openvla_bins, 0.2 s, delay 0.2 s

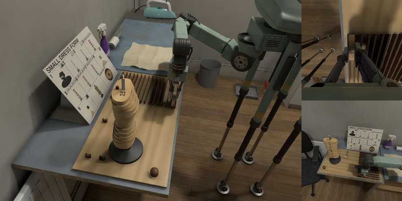R 114 -30 1095, -5 77 63, -98 -16 12, 15. Base. Camera 756, 4 -76 -65

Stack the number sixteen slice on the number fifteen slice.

128 125 126 128 128 128 0 128 128 128
